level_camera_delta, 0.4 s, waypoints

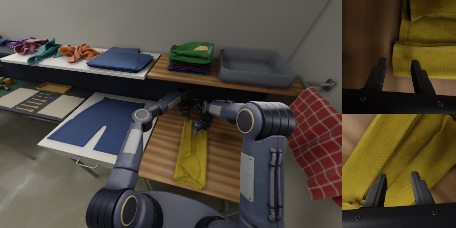R 170 636 460, -13 99 6, 84 8 53, 37. L 126 672 607, 23 97 -6, -24 0 -97, 37. Base. Head 14 46. Camera 1469, 0 72 70, 100 0 0

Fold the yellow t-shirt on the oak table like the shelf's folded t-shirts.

R573522580507453505499 L500501500500500500499 B500500500 E499500
